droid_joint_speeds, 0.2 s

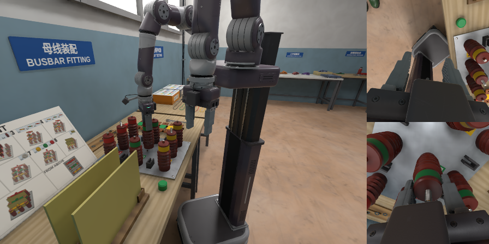R joints -27 57 22 91 0 11 -165, 403 -14 1009, 0 0 -100, -19 98 0, 47. L joints 33 18 33 125 -4 3 4, 271 327 1136, 1 1 -100, 56 -83 0, 56. Torso joints 983. Base. Camera 450 766 1351, -26 -88 -39, -96 28 1

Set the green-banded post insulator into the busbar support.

[0.02, 0.00, 0.00, 0.00, 0.00, 0.00, -0.02, 0.59, 0.00, 0.00, 0.00, 0.00, 0.00, 0.00, 0.00, 0.40, 0.000, 0.000, 0.000, 0.00]
